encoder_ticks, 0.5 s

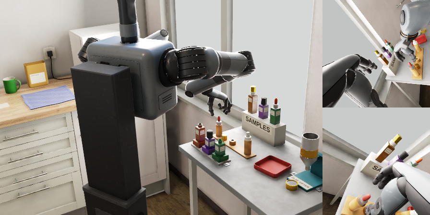R joints 74 28 -99 87 45 -84 130, 609 -48 141, 2 -3 -100, 73 -68 4, 48, tips 17 14 124, 26 79 125, 6 79 125, -13 41 66. L joints 49 41 -25 70 97 -73 -56, 684 171 285, 8 -26 -96, -27 92 -27, 96, tips 17 13 122, 29 -106 123, 6 -107 125, -18 -107 121. Torso joints 838. Camera -948 -857 898, 74 55 -38, 58 -82 -6
2893,2371,922,3033,2566,1094,3531,48,17,14,124,26,79,125,6,79,125,-13,41,66,2605,2514,1759,2840,3146,1222,1408,96,17,13,122,29,-106,123,6,-107,125,-18,-107,121,838

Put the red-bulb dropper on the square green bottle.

2889,2361,919,3014,2559,1107,3526,49,16,13,124,26,79,125,6,78,125,-13,41,66,2606,2514,1759,2839,3147,1222,1407,96,17,13,122,29,-106,123,6,-107,125,-18,-107,121,838
